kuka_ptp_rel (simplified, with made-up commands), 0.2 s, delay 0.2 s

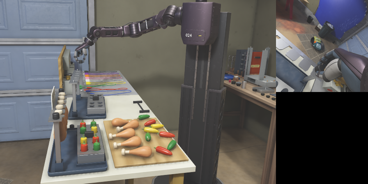R joints -42 66 48 79 59 -55 24, 303 -664 273, 0 1 -100, 67 -74 -1, 13, tips 12 27 104, 20 53 105, 4 53 105, -8 36 47, -18 35 43. Torso joints 845. Base. Camera 1515 524 535, -82 -51 -27, -54 84 2

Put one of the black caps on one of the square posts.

PTP_REL {A1 1.67, A2 0.62, A3 -4.06, A4 -2.64, A5 1.91, A6 2.74, A7 -0.94}
GRIP(0.5)
